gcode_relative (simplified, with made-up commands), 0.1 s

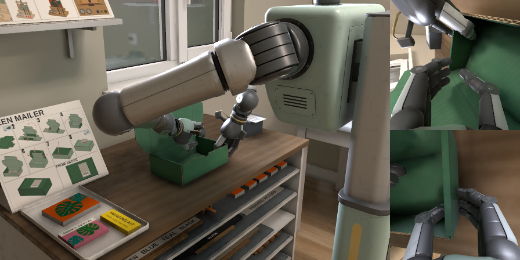R 473 -142 815, 38 16 -91, 0 -99 -17, 4, tips 0 -10 144, 23 11 145, 0 12 145, -23 13 145. L 534 -76 880, 15 -85 -51, -10 50 -86, 17, tips 0 18 145, 23 -16 147, 0 -16 147, -23 -17 147. Base. Camera -329 923 1382, 62 -71 -34, -76 -65 -1

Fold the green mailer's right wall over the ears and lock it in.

T1 G91 G1 X-0.3 Y-0.1 Z0.2 A0.0 B0.0 C0.0 S0.0
T2 G91 G1 X0.0 Y0.0 Z0.0 A0.0 B0.0 C0.0 S17.1
M100 (base) 1.7 0.0 0.1
